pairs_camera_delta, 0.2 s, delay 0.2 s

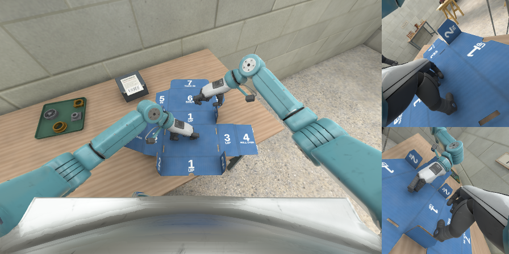R 66 -90 631, -14 47 87, -99 -5 -13, 29, tips 16 16 107, 16 77 108, 6 43 74. L -28 55 656, 1 49 87, -100 2 -1, 29, tips 16 -16 107, 16 -77 108, 6 -43 74. Base. Head 0 60. Camera 595, 0 -50 -87

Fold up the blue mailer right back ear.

R: position x=+7 y=-38 z=+31 rotation rx=+8.3 ry=-11.0 rz=+4.7 grip=-1 thumb thumb_x=+0 thumb_y=+0 thumb_z=+0 index index_x=+0 index_y=+0 index_z=+1 middle middle_x=+0 middle_y=-1 middle_z=+0 | L: position x=-2 y=+6 z=+10 rotation rx=-0.5 ry=-0.2 rz=+0.3 grip=+4 thumb thumb_x=-1 thumb_y=+1 thumb_z=+1 index index_x=-1 index_y=-4 index_z=+2 middle middle_x=+0 middle_y=+0 middle_z=-1 | base forward=+0 left=+0 turn_left=+0.0 | head pan=-0.1 tilt=+0.0
